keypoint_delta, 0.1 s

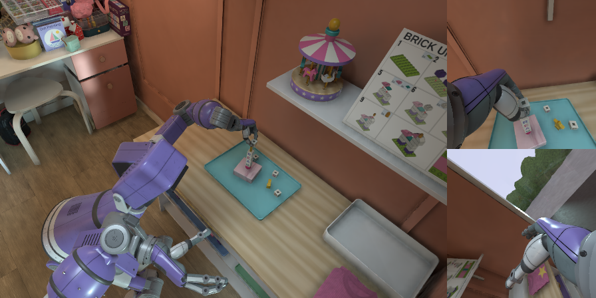R 10 692 304, 94 6 34, 33 10 -94, 96, tips 15 -12 123, 21 106 124, 4 106 125, -13 107 122. L 169 946 918, 38 91 -17, -56 7 -83, 10, tips 15 -28 124, 15 -62 125, 7 -45 63, -10 -43 56. Base. Camera 1922, 3 74 68, 100 -5 0

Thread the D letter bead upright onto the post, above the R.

R500500500501501500501501500 L495500508505501509494502493t502481494i503518494r500501501
